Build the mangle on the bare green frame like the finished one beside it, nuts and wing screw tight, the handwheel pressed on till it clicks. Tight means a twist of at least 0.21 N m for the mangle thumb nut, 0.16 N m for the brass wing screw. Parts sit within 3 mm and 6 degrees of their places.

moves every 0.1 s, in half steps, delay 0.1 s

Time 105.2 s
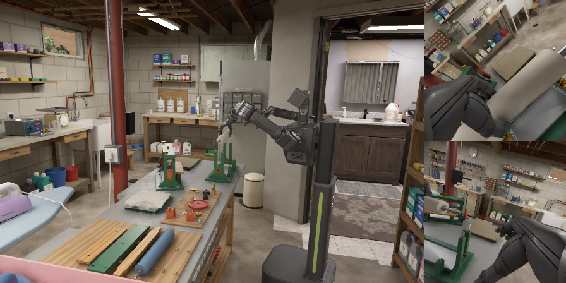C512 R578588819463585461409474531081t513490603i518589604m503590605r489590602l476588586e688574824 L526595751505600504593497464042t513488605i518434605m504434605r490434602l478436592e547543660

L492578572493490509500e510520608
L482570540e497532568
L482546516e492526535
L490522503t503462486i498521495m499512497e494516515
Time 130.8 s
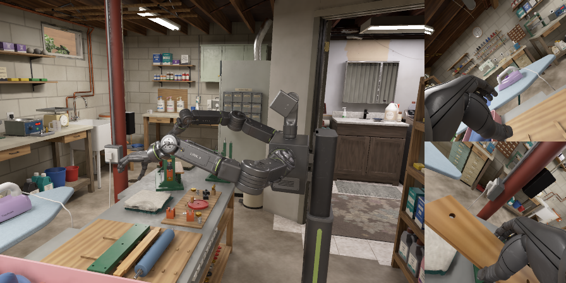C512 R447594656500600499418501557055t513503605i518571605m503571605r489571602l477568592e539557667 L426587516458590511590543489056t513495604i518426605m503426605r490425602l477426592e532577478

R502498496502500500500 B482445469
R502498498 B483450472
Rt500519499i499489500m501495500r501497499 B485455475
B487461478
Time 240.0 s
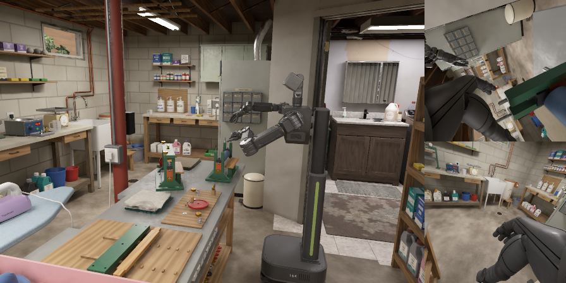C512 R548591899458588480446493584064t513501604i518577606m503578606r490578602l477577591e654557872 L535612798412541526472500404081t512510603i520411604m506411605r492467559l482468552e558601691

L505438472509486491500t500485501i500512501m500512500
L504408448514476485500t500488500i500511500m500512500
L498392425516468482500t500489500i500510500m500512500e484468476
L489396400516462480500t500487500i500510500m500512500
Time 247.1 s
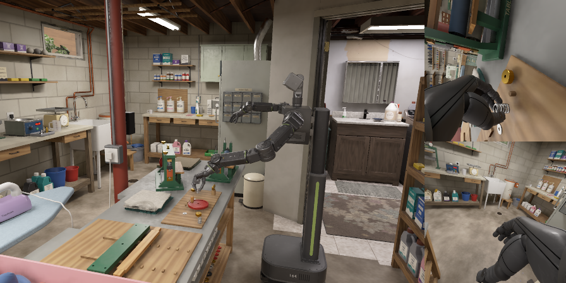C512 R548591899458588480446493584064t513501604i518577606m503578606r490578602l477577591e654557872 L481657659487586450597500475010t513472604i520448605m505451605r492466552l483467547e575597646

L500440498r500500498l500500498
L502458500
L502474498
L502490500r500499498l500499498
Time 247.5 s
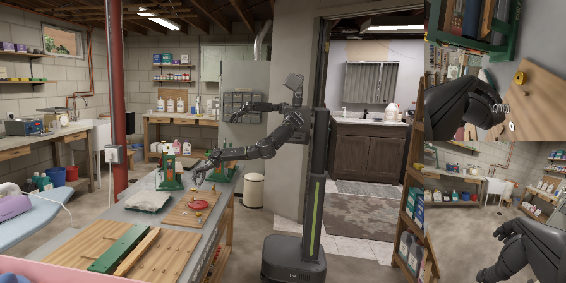C512 R548591899458588480446493584064t513501604i518577606m503578606r490578602l477577591e654557872 L481649659487586450597500475010t513472604i520448605m505451605r492467550l482467545e575592643

hold
hold
hold
L504476521500506500500r500499499l500499500
L507450543502514502500
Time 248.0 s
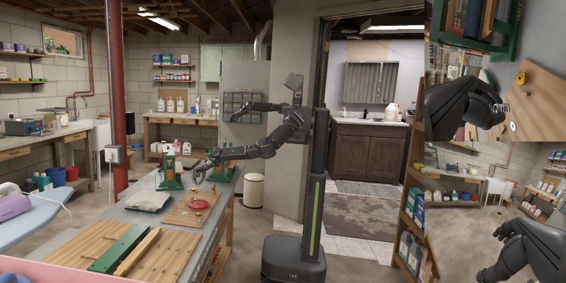C512 R548591899458588480446493584064t513501604i518577606m503578606r490578602l477577591e654557872 L481648659487586450597500475010t513472604i520448605m505451605r492466548l482466543e575592643

L512420572502522502500
L517402588504528502500
L521394603504532502500
L526392609504536502500
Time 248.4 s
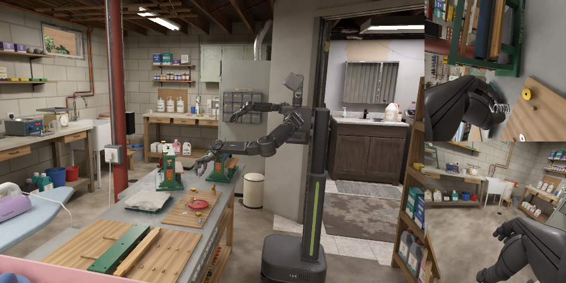C512 R548591898458588480446493584064t513501604i518577606m503578606r490578602l477577591e654557872 L482638668481586453594501465010t513472604i520448605m505451605r492465547l482465543e575589641

L530392616504538502500
L533396618504538502500
L539402621504540502500e476480516
L543406623504542502500e472480521
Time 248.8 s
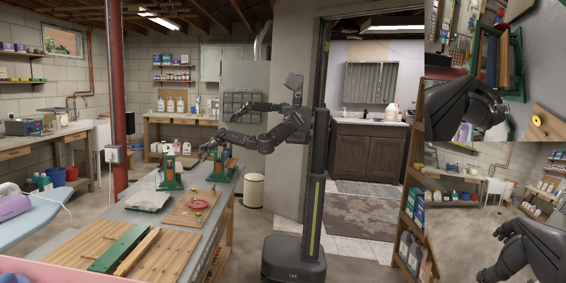C512 R548591899458588480446493584064t513501604i518577606m503578606r490578602l477577591e654557872 L486619689470586460583504445010t513472604i520448605m505451605r492465547l482465543e573585641

L549412626504544502500e469482525
L552418630504544502500
L558428633504544502500
L562436633502546504500
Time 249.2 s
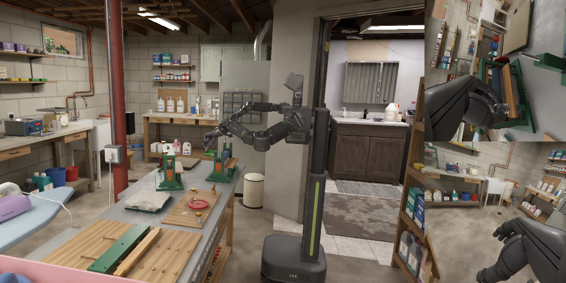C512 R548591899458588480446493584064t513501604i518577606m503578606r490578602l477577591e654557872 L494605710460586469568506427010t513472604i520448605m505451605r492465547l482465543e569582644

L566446634502548504500
L570454636502548504500
L574466637502548504500
L576474637502548504500
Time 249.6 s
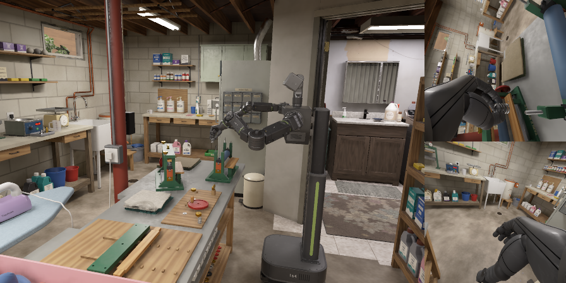C512 R548591899458588480446493584064t513501604i518577606m503578606r490578602l477577591e654557872 L504597732452585481547507412010t513472604i520448605m505451605r492465547l482465543e563582652

L576486637502548504500
L575494639502548504500e465506579
L573506639502548504500
L573514639502548504500
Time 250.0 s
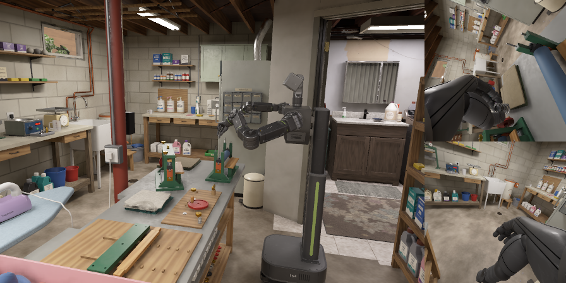C512 R548591899458588480446493584064t513501604i518577606m503578606r490578602l477577591e654557872 L516594756446584495522508403010t513472604i520448605m505451605r492465547l482465543e557584664

L569522638501548506500
L566530638501548506500
L558536631501544506500
L551540620502540504500
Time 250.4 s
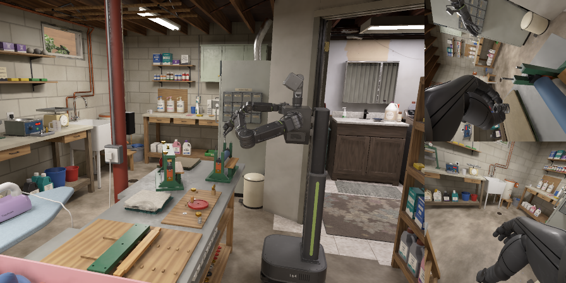C512 R548591899458588480446493584064t513501604i518577606m503578606r490578602l477577591e654557872 L525598776444583508498508400010t513472604i520448605m505451605r492465547l482465543e553586679

L539538601502534504500
L530532580502526504500
L517520548502516502500
L510510523502508502500
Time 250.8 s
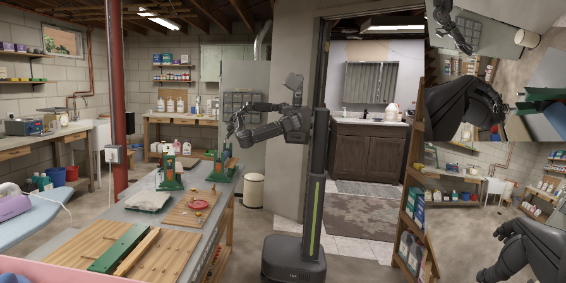C512 R548591899458588480446493584064t513501604i518577606m503578606r490578602l477577591e654557872 L532604796445581520477508403010t513472604i520448605m505451605r492465547l482465543e552589692

L503502506
hold
hold
hold
hold
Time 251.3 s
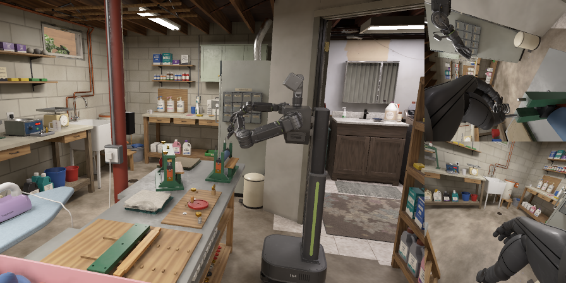C512 R548591899458588480446493584064t513501604i518577606m503578606r490578602l477577591e654557872 L533605798445581522475509404010t513472604i520448605m505451605r492465547l482465543e553590695

hold
L503498494
hold
hold
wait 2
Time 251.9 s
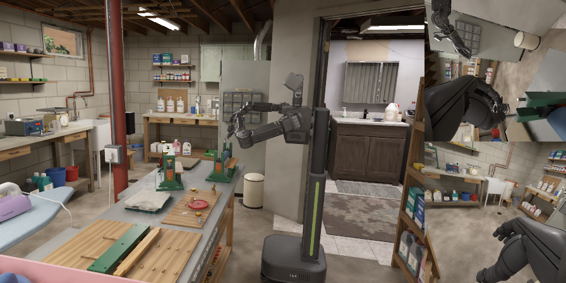C512 R548591899458588480446493584064t513501604i518577606m503578606r490578602l477577591e654557872 L533605798445581522475509404010t513472604i520448605m505451605r492465547l482465543e553590694

L500508496500500498500
L500518496
L500528496
L500532496498500498500
L500542498
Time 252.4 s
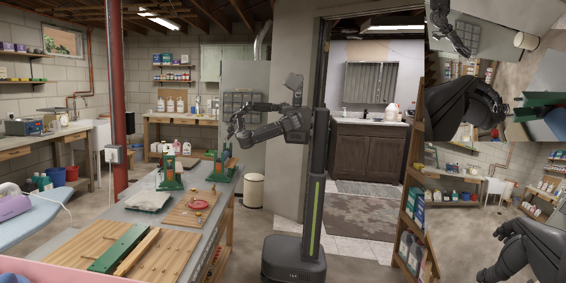C512 R548591899458588480446493584064t513501604i518577606m503578606r490578602l477577591e654557872 L533607798446581522475509404010t513472604i520448605m505451605r492465547l482465543e553591694

L500550498
L502558498
L502558496
L502548496
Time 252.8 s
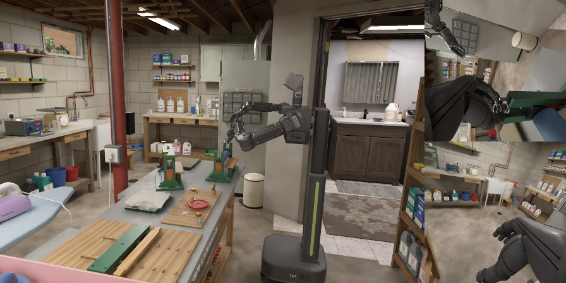C512 R548591899458588480446493584064t513501604i518577606m503578606r490578602l477577591e654557872 L533615798447582521475508404010t513472604i520448605m505451605r492465547l482465543e555594694

L502536496
L500526498
L500520498
L502518498
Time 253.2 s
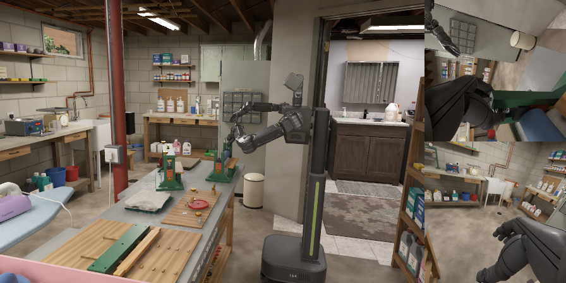C512 R548591899458588480446493584064t513501604i518577606m503578606r490578602l477577591e654557872 L533622797447582521475508404010t513472604i520448605m505451605r492465547l482465543e556598693

L502516496
Lt500492498m501503499r499499500
Lt500491498m501504499
L500506496t501491497i498507498m500505498
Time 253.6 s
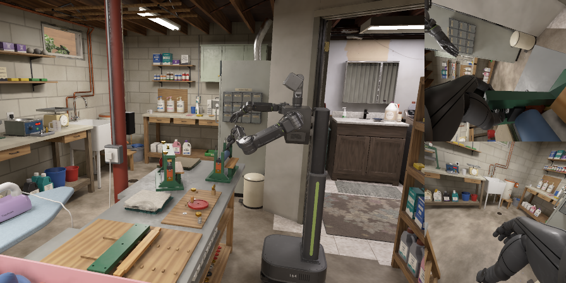C512 R548591899458588480446493584064t513501604i518577606m503578606r490578602l477577591e654557872 L533624798447582521475508404010t512472604i520448605m505450605r492465547l482465543e557599693

Lt503491497m500507497
hold
hold
L500498498
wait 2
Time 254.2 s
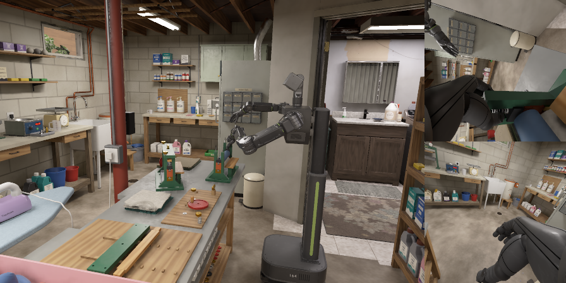C512 R548591899458588480446493584064t513501604i518577606m503578606r490578602l477577591e654557872 L533624798447582521475508404010t511472604i519448605m506450606r491464547l482465543e557599693

L502500496
L502498498
hold
Lt504490498
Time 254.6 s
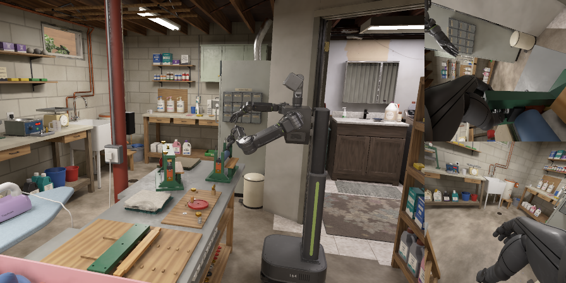C512 R548591899458588480446493584064t513501604i518577606m503578606r490578602l477577591e654557872 L533624798447582521475508404010t511472604i519449605m506450606r491464547l482465543e557599693

hold
hold
hold
hold
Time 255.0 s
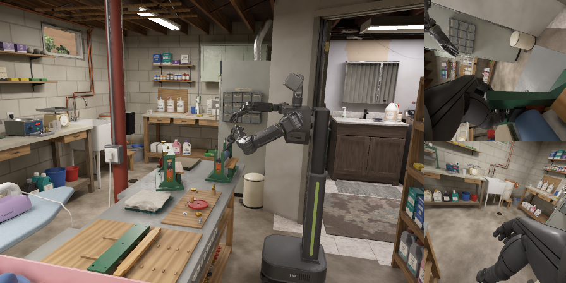C512 R548591899458588480446493584064t513501604i518577606m503578606r490578602l477577591e654557872 L533624798447582521475508404010t512473604i519449605m506451605r491464547l482465543e557599693

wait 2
Lt502494498i500504499m499503499
Lt500499500i500501500m500501500
Lt500501500i500499500m500499500
Lt500502500i499498500m500498500
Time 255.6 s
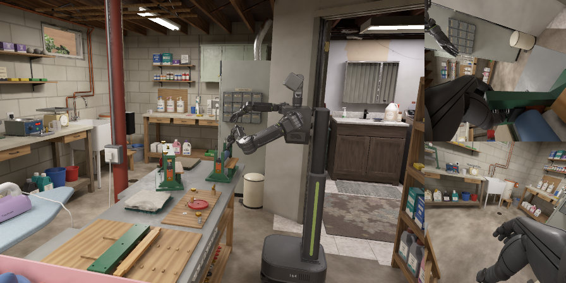C512 R548591899458588480446493584064t513501604i518577606m503578606r490578602l477577591e654557872 L533624798447582521475508404012t512474605i519448605m506450606r491464547l482465543e557599693

Lt500502500i500498500
Lt500502500i500497500m500497500
Lt501504500i500496500m500494499r500500501l500501502
Li500497500r501503503l500502503
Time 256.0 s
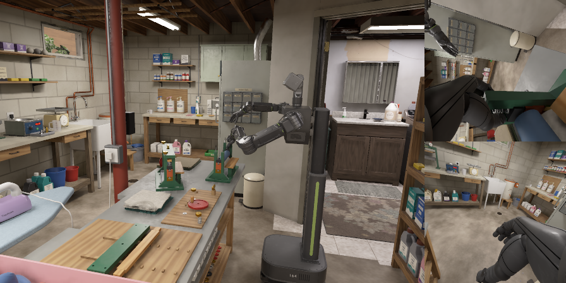C512 R548591899458588480446493584064t513501604i518577606m503578606r490578602l477577591e654557872 L533624798447582521475508404016t511475605i519446605m506448606r491464547l482465543e557599693

Li501499500r500502505l501502503
Li501500500r500501503l501501504
Lr500500502
Lr500501502l500500503
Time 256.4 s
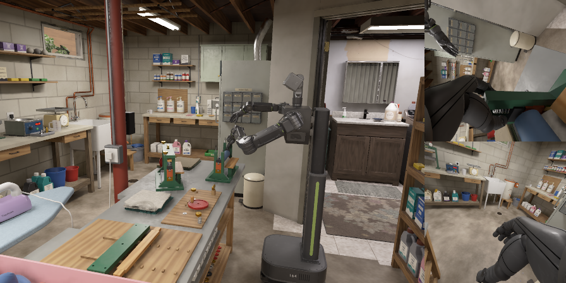C512 R548591899458588480446493584064t513501604i518577606m503578606r490578602l477577591e654557872 L533624798447582521475508404023t512479605i520443605m506442605r492466552l482467548e557599693

Lr500500502
Lm499500500r500500502
hold
Lr500500502
hold
L500492496
L501482494
L501466494
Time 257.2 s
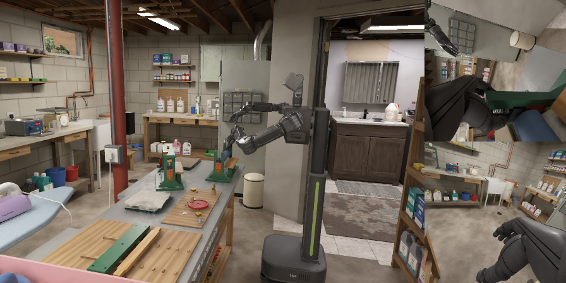C512 R548591899458588480446493584064t513501604i518577606m503578606r490578602l477577591e654557872 L533624798447582521475508404023t512479605i520443605m505442605r492467556l482467550e557599693

L502450496
L502436498
L502426498
L508422497
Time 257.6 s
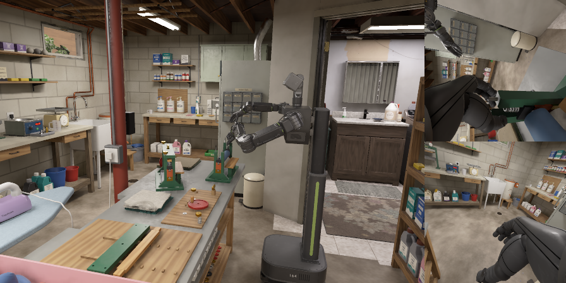C512 R548591899458588480446493584064t513501604i518577606m503578606r490578602l477577591e654557872 L533618797447582521475508404023t512479605i520443605m505442605r492467556l482467550e555596693

L515422496
L514420498
L506414499
L498420498
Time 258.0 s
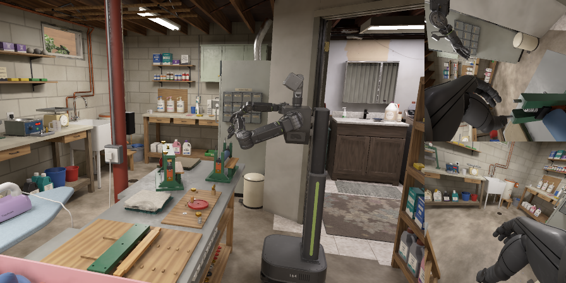C512 R548591899458588480446493584064t513501604i518577606m503578606r490578602l477577591e654557872 L534605797447582521475508404023t512479605i520443605m505442605r492467556l482467550e553590695

L490432497
L490454497
L494474497
hold
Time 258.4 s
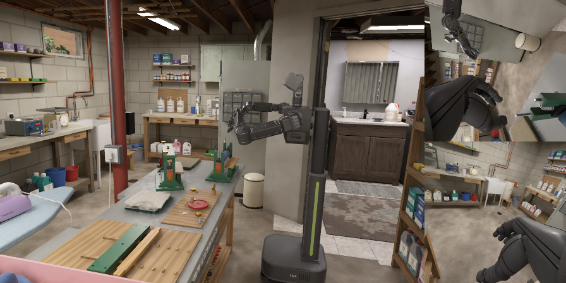C512 R548591899458588480446493584064t513501604i518577606m503578606r490578602l477577591e654557872 L533594798447582521475508404023t512479605i520443605m505442605r492467556l482467550e551584696

hold
hold
hold
B501502501
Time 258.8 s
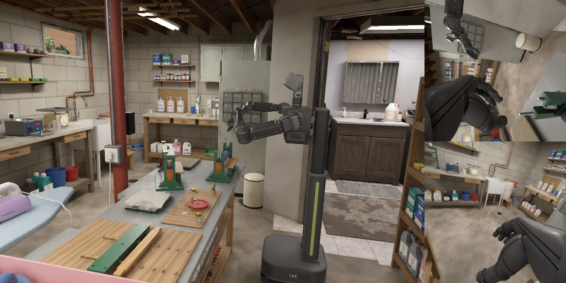C512 R548591899458588480446493584064t513501604i518577606m503578606r490578602l477577591e654557872 L533593798447582521475508404023t512479605i520443605m505442605r492467556l482467550e550583697

B503509506
B507521513
L497498490502500498500 B510533521
B513544528
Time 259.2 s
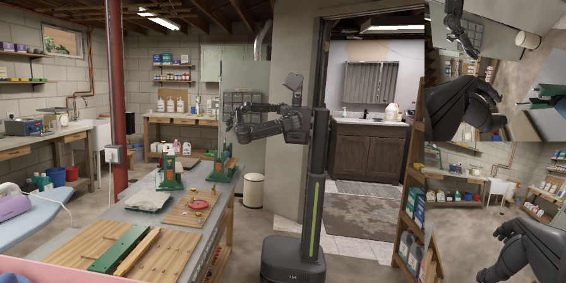C512 R541591892458588478443493582064t513501604i518577606m503578606r490578602l477577591e649557868 L529592790446582519477507403023t512479605i520443605m505442605r492467556l482467550e549583691

B516552533
B518558536
B518560538
B518559538
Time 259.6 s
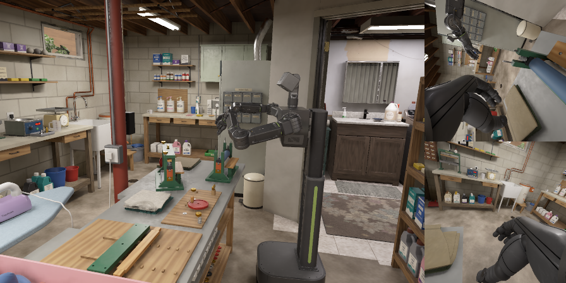C512 R513591856461588475435493576064t513501604i518577606m503578606r490578602l477577591e625557848 L511593754445582514488509401023t512479605i520443605m505442605r492467556l482467550e542583661

L506498501 B517556536
B515551533
B513544528
B510533521
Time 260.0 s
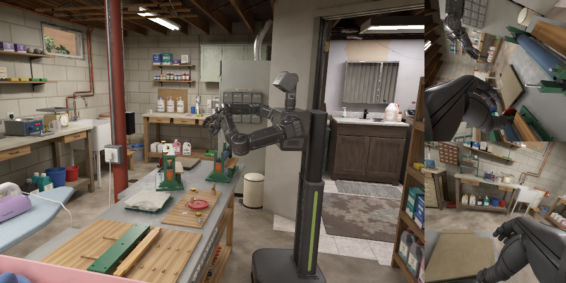C512 R489591819464588471427493569064t513501604i518577606m503578606r490578602l477577591e601557822 L497593717444582508498509400023t512479605i520443605m505442605r492467556l482467550e539583627

B507521513
B503509506
hold
hold
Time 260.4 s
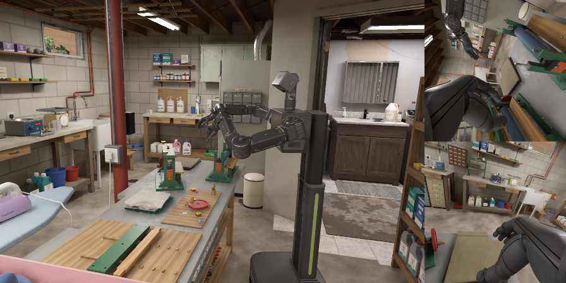C512 R482590806465589470425493566064t513501604i518577606m503578606r490578602l477577591e592557810 L494593704443582507502509400023t512479605i520443605m505442605r492467556l482467550e538583613

hold
hold
hold
hold
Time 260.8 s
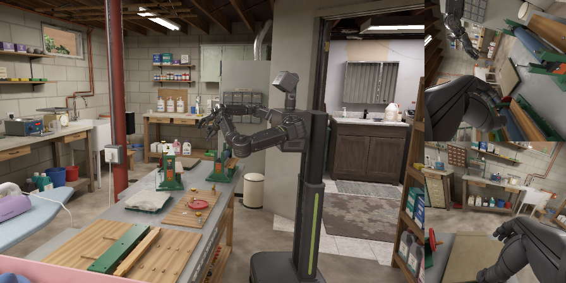C512 R482591808465588469425493566064t513501604i518577606m503578606r490578602l477577591e591557810 L494593706443582506501509400023t512479605i520443605m505442605r492467556l482467550e538583613

hold
hold
L500510466500490500500t500501500i500498500m500499500
L498524429500480498500
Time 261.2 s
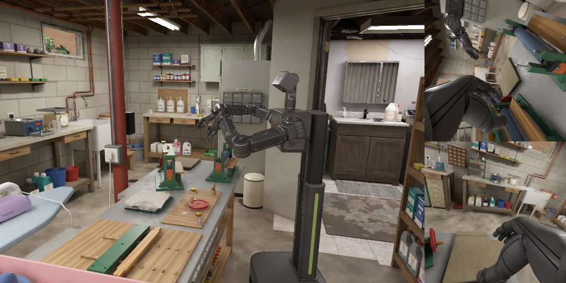C512 R482591808465588469425493566064t513501604i518577606m503578606r490578602l477577591e591557810 L494593706443582506502509400023t512479605i520443605m505442605r492467556l482467550e538583613

L494538391500466496500
L494546369500458496500
L493554356498454496500
R502498498 L494556352498452496500
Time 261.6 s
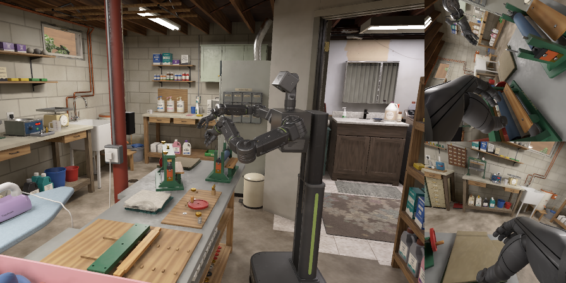C512 R482591807465588469425493566064t513501604i518577606m503578606r490578602l477577591e591557810 L493599689445583496520509402026t512480605i520441605m505441605r492467556l482467550e543587603

L494558350498450496500
L492558348498450496500
L493560346498450496500
L493560344498450496500
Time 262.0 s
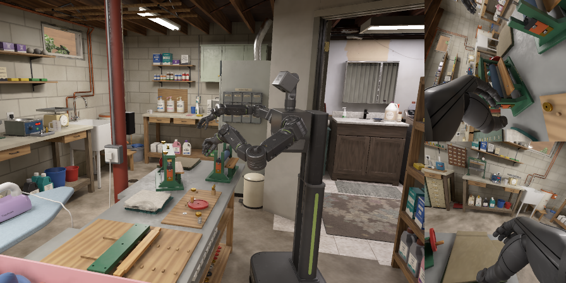C512 R482591807465588469425493566064t513501604i518577606m503578606r490578602l477577591e591557810 L492608664450584482546508411026t512480605i520441605m505441605r492467556l482467550e553591588

L493560344498450496500
L493560346496450496500
L493558346496450496500e562492446
L493560346496450496500e560490450
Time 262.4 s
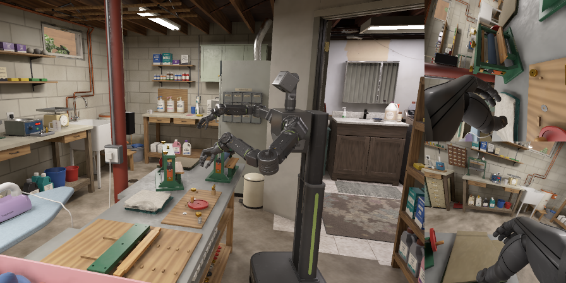C512 R482591807465588469425493566064t513501604i518577606m503578606r490578602l477577591e591557810 L490618639459586468568506427026t512480605i520441605m505441605r492467556l482467550e565593576

L493560346498450498500e555490458
L493562346498450498500
L493562346498450498500
L493562346498450496500
